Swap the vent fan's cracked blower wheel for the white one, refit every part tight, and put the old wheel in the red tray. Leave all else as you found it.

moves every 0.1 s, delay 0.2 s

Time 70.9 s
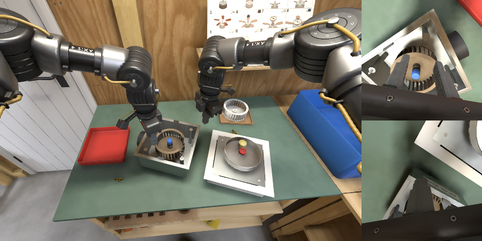C547 R528629364500600499550499413000e574535326 L480627341500600499450500587042e425534323 E500547

R498507503 L524519512
L510515505
L502506502
hold
hold
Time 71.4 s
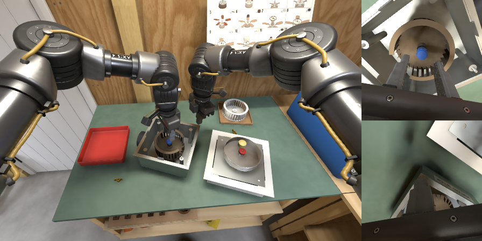C547 R524634367500600500550500413000e565541327 L493634349499600499450500587042e442540326 E500547

hold
R502506500 L501508499
R502513500 L500516499
R501517500 L500523499
R500516501 L500523500e504512501
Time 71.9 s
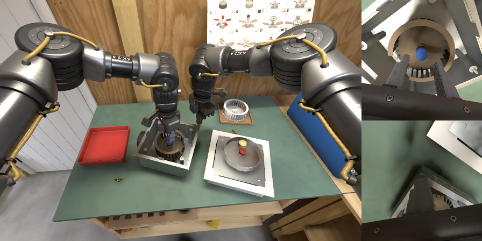C547 R525636367500600500550500413000e566543327 L493637349500600500450500587042e442543326 E500547

R499513500 L500518500e503510501
R500510500 L500511500e500508501
Le501503500
hold
R500511500
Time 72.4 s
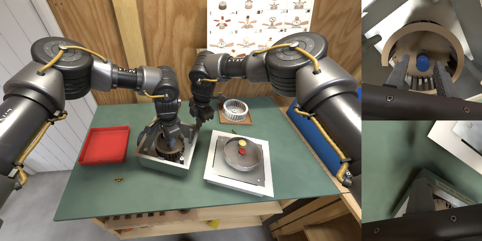C547 R525640368500600500550500413000e565546328 L493645349500600500450500587042e443548327 E500547

L501500502500500500460
L500501501500500500460
L500501502500500500460
L500501502500500500468
hold
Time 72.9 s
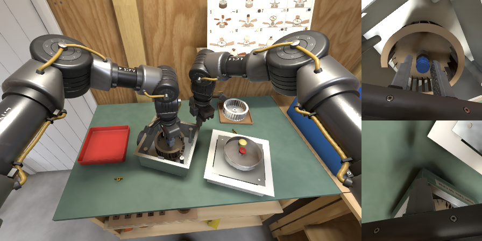C547 R525639368500600500550500413000e565545328 L493644349500600500450499587025e444547327 E500547

hold
L501500500
L501497500
L501493500
L501490500
L501486500
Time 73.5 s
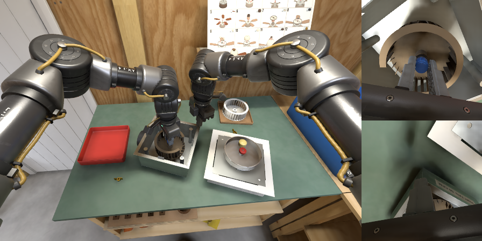C547 R525639368500600500550500413000e565545328 L493644349499600501450499587021e444547327 E500547

L501490501
R500509500 L501490502
R500499500 L500484502
R499487499500500500540 L498476499
R494473497500500500540 L492471487
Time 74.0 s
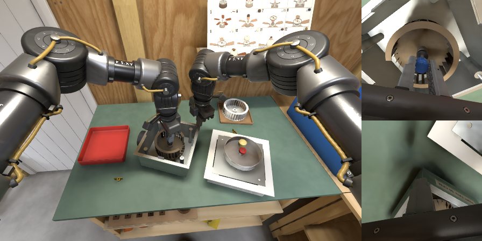C547 R525639368500600500550500413000e565545328 L493637349500600500450499587021e443542326 E500547

R486465491500500500540e495473496 L485472472
R473473483500500500540 L478481459
R461486478500500500540 L474492454
R456498476500500500540 L473500454
R455500477500500500540 L474504456e473499496
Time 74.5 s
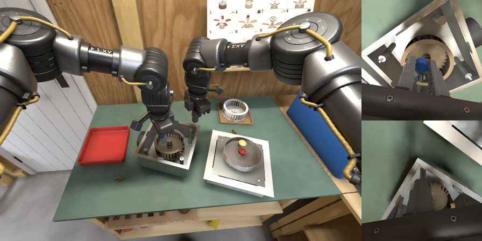C547 R518628363500600500550500413000e563537327 L487627337500600501450499587021e434535325 E500547

R457504476 L476515459e479508498
R459507476 L479528462499500500500e485520501
R469514481 L483539467e492531503
R480519489 L484544471
R492515497 L486545475
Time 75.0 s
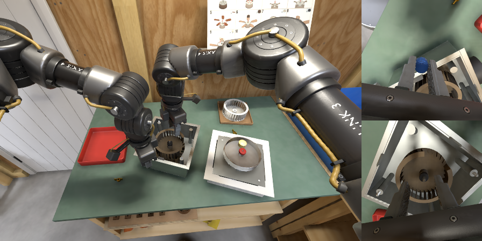C547 R496630351500600500550500413042e549539324 L475634316500600500450500587021e421538323 E500547

L488545478
R501500500 L492540484
L495533490
L498519496
hold
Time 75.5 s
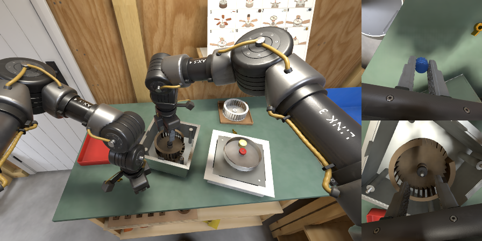C547 R493634349500600500550500413042e545542324 L469657305500600500450500587021e419560324 E500547

hold
hold
hold
hold
R501510500
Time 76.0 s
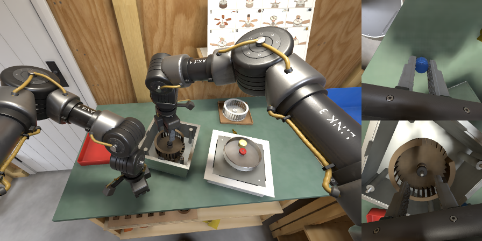C547 R493634349500600500550500413042e545542323 L469659305500600500450500587021e419562324 E500547

R502521500 L500501500
R502530500 L500507500
R500530501 L500512500
R500524500 L500512500
R499514500 L500508500
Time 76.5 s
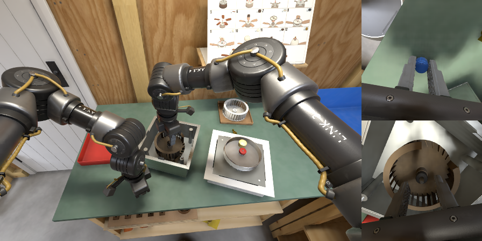C547 R494642349500600500550500413042e544547324 L469660305500600500450500587021e419562324 E500547

R500506500 L500504499
hold
hold
R500500500500500500460 L500502500500500500521
R500500500500500500460
R500500499500500500460
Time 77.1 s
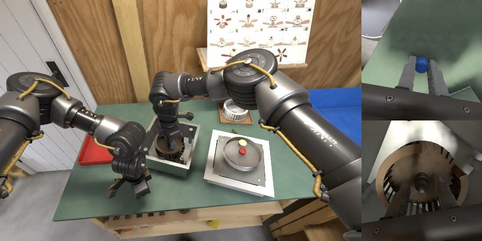C547 R494648349500600500550500413042e543552324 L469663305500600500450500587021e419565323 E500547

hold
R500500500500500500474
hold
R500498500 L500497499
R500486500 L500487499e501485502
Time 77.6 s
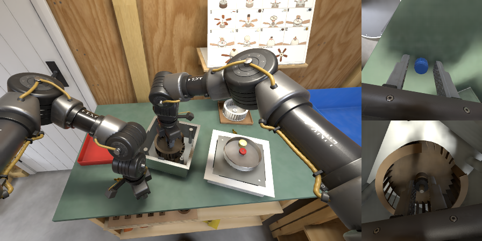C547 R494648349500600500550500413022e543552324 L469663305500600500450500587042e419566323 E500547

R501472500 L501475501
R504458501 L503462505500500500503
R511453502 L506454510
R527462506e527469502 L509450516
R544478509e540477504 L512451520
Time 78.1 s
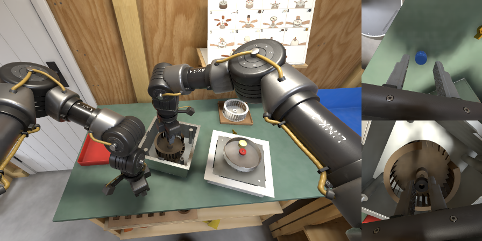C547 R495636350500600500550501413022e547542324 L470653306500600500450500587042e419553324 E500547

R554492512 L514454524
R557498513 L517459528
R557503513 L521472535
R557505513 L524486542e519490502
R556509513 L526496547e525497504
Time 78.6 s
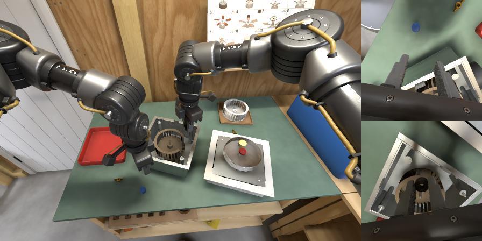C547 R515628354500600500550500413022e565536326 L475631316500600500450500587045e420537323 E500547

R556512513 L526499549e530499504
R555515512 L526503548500500500500e533503504
R554515512 L525507545
R554515512 L519515534
R554516512 L512520521
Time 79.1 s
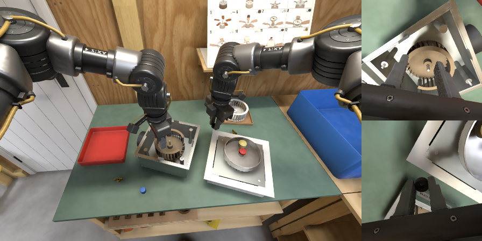C547 R543632361500600500550500413022e586538325 L487628339500600499450500587045e433535324 E500547

R554517512 L504516509
R553517512e523509494 L501507503
R552519511e522515494
R551522511e521520494
R548528511e517525496
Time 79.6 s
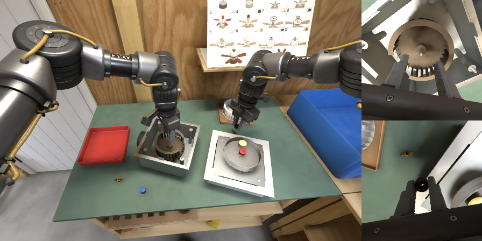C547 R570641367500600500550500413022e601543322 L493634349500600499450500587045e442540325 E500547

R544532511e511530498
R533534507e505530499
R519531503e500526500
R507519501
R501507501
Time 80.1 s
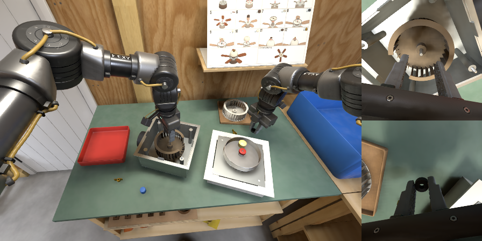C547 R592655373499600500550500413022e608556321 L493634349500600500450500587045e442540326 E500547

hold
hold
hold
hold
hold
R499499499
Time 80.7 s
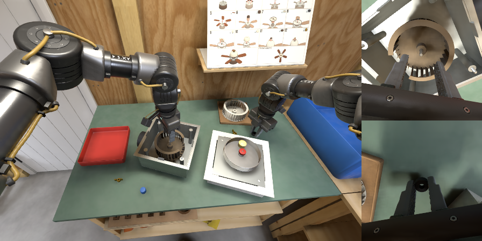C547 R595660373500600500550500413022e608560321 L493635349500600500450500587045e442541326 E500547

hold
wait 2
L500508500
L500518499
L500527499
R500501500 L500531499
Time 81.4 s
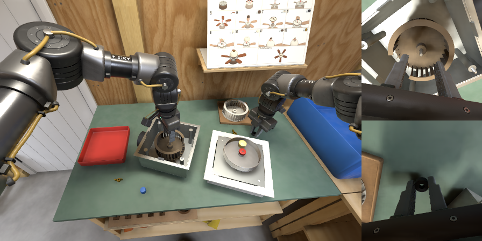C547 R594660373500600500550500413022e608560321 L493635349500600500450500587045e442541326 E500547

R500506500 L500531500
R500511500 L500528500
R500511500 L500521500
R500507501500500500520 L500512500500500500460
R500503500 L500505500500500500460
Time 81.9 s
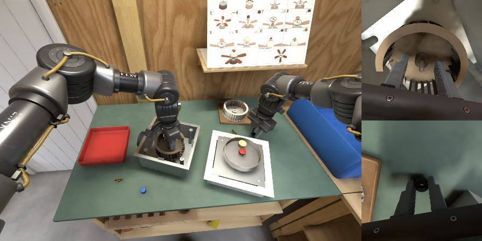C547 R594663373500600500550500413022e607562321 L493651349500600500450500587045e444554327 E500547

L500501499500500500460
L500500499500500500468
hold
hold
R500497500501500499500 L500497500
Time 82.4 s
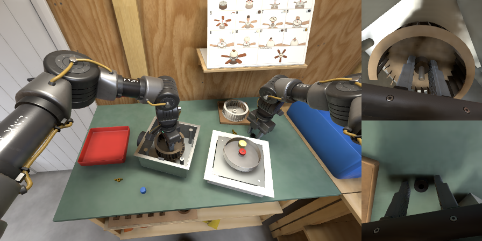C547 R594665373500600500550500413042e606563321 L493653349500600499450500587023e444555327 E500547

R501487501503499495500 L500486500e499486500
R500476504506495490503 L500471500
R495467513508482488500 L500456500
R488464521509467489500e496475502 L498448500
R482467529511458490500 L485451501
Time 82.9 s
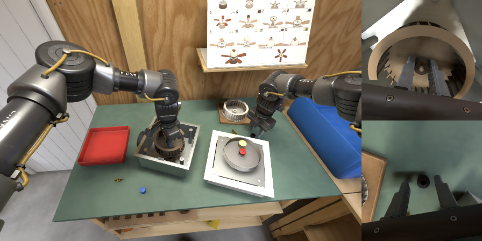C547 R594658375508599506554500416042e607559321 L493646349500600500450500587023e444550326 E500547

R481475530512455491500e504488498 L470461503500500500500
R479481532514454493500e511494495 L456476505
R478488531514455495500e516503493 L447489506
R481501529515462497500 L442497506
R485513526516472499500 L442500506e455496490
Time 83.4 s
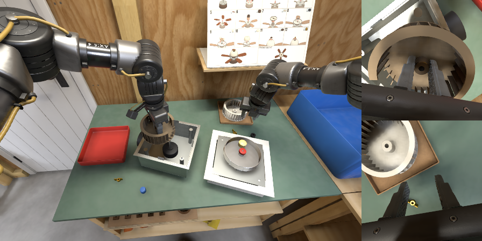C547 R585644389509594534597500475045e608549321 L480626350500600500450500587023e432535324 E500547

R491515526516484501500 L443502506e457497488
R495509529515493501500 L443505506e459500487
R497504529 L445512506e461506487
R496502528504500501500 L447519506e467511489
R497501527 L448526506e470516490
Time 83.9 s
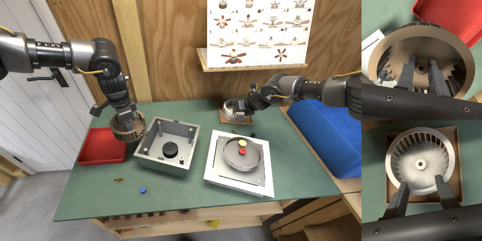C547 R579648405495582558599499510045e610558320 L448628353500600500450500587023e405534317 E500547

R498501524 L450529506e473517490
R499500515 L453532505
L458534504
L469534502
L481531502
